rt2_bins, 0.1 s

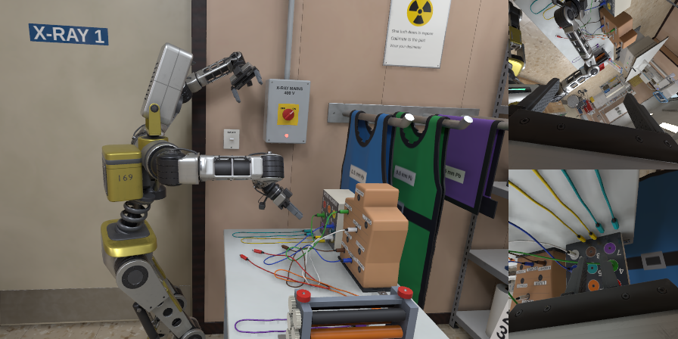R 566 -187 913, 59 -50 -63, 58 81 -10, 22. L 438 46 1391, -10 -78 -62, 51 -58 64, 110. Base. Camera -197 -1172 1385, 47 85 -23, 88 -48 4

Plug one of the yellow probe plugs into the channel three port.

0 136 119 118 132 124 127 204 128 128 128 128 128 128 0 128 128 128
